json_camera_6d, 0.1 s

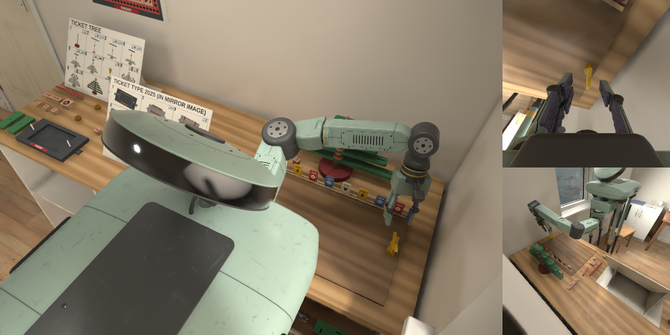R 412 138 1029, -3 84 54, 99 9 -8, 46. Base. Camera 986, 0 -69 -73
{"arm": {"position": [0.412, 0.138, 1.029], "rotation": [0.115, -0.534, 0.837, 0.993, 0.090, -0.079], "gripper": 0.046}, "base": [0.000, 0.000, 0.000]}

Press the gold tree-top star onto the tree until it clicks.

{"arm": {"position": [0.416, 0.159, 1.021], "rotation": [0.187, -0.508, 0.840, 0.981, 0.141, -0.133], "gripper": 0.046}, "base": [0.000, 0.000, 0.000]}
